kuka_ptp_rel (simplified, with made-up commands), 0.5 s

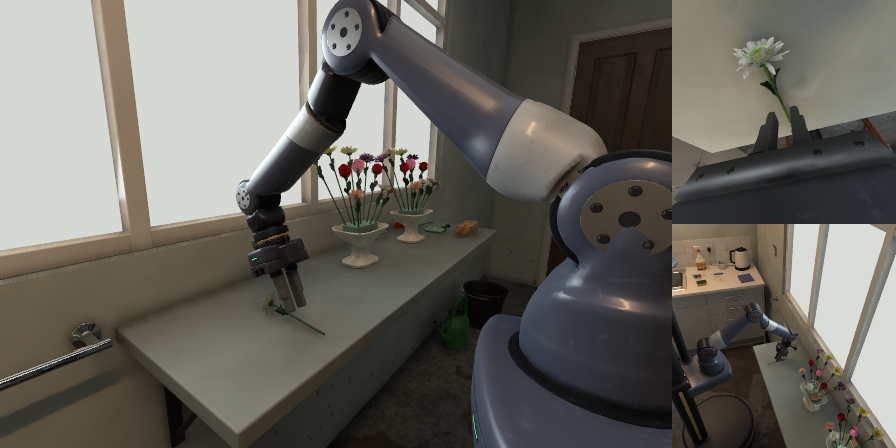R joints 15 60 68 0 76 -1, 497 -121 43, -40 11 -91, -25 -97 0, 20. Torso joints 539. Base. Camera 205 390 324, 36 -91 -21, -93 -37 0

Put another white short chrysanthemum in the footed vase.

PTP_REL {A1 -0.06, A2 1.88, A3 0.71, A4 -0.13, A5 -2.78, A6 0.51}
GRIP(13.8)
